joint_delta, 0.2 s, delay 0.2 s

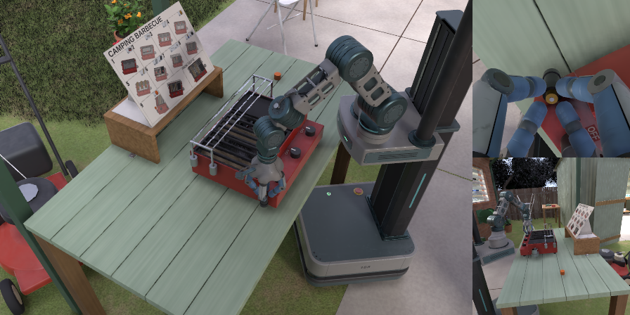R joints -70 52 31 104 0 45 127, 492 281 104, 0 0 -100, -33 -95 0, 23, tips 0 -21 157, 21 0 158, 0 21 157, -21 0 158. Torso joints 583. Base. Camera 658 1142 1167, -6 -69 -72, -100 10 -1

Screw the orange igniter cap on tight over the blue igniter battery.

R502498471498500530500503t500496500i504500500m500504500r496500500 B500500500
